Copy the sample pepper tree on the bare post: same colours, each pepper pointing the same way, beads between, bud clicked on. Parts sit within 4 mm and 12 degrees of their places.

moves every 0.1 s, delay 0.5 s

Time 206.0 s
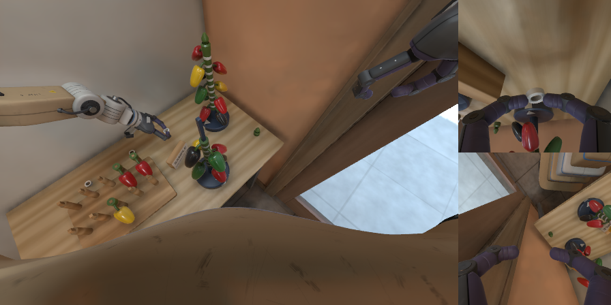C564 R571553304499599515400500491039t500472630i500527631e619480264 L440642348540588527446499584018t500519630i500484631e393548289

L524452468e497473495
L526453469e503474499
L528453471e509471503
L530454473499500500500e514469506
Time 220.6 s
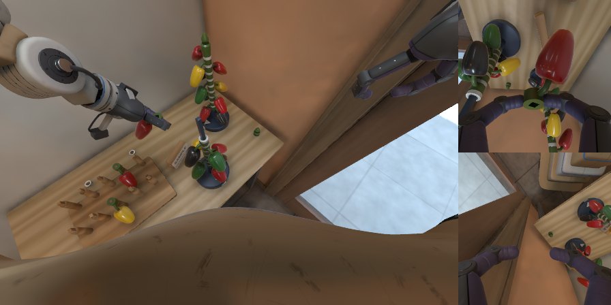C564 R571553305499599515400500491039t500472630i500527631e619481265 L459586319527589536424498564021t500518630i500480630e392503283

L524480491500528499500
L524483491500526500500
L523488492500523500500t500489494
L521493493500518499500
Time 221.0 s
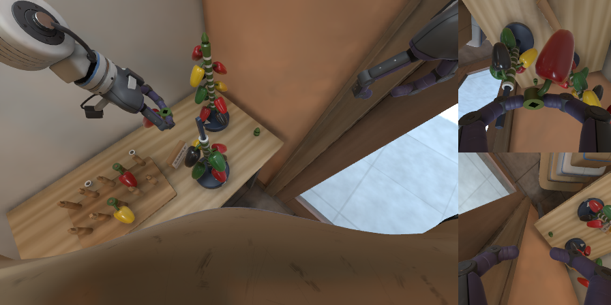C564 R571553305499599515400500491039t500472630i500527631e619480265 L470576315540590519461497592021t500518630i500480630e393499282

L517499495500511499500e516498508
L511501496500506500500e512498505
Le506499503
L500499499
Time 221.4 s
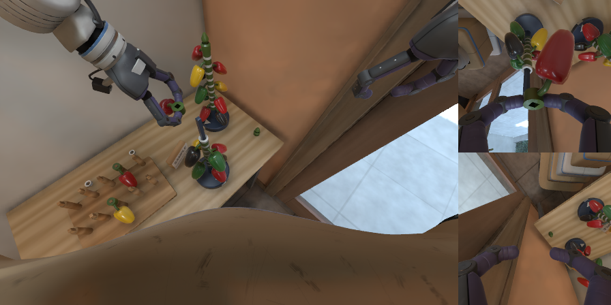C564 R571553305499599515400500491039t500472630i500527631e619480265 L481569311545589502500497600021t500518630i500480630e401496285

hold
hold
L500500498
L501502498
